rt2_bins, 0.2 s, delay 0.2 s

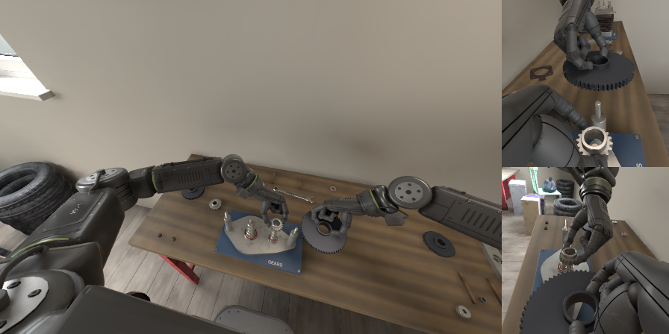R 374 -122 979, -47 24 -85, 47 88 0, 20, tips 13 17 93, 14 60 93, 5 38 53, -8 35 47, -18 35 43. L 377 2 953, -51 -26 -82, -45 89 0, 17, tips 13 -18 104, 13 -59 105, 6 -38 53, -9 -36 47, -18 -35 43. Base. Camera 133 18 1428, 67 16 -72, 23 -97 0

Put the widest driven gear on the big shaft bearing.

0 128 128 128 128 128 128 240 128 128 128 128 128 128 128 128 128 128 128 128 128 128 128 128 127 111 128 128 128 245 128 128 128 128 128 128 128 128 128 128 128 128 128 128 128 128 128 128
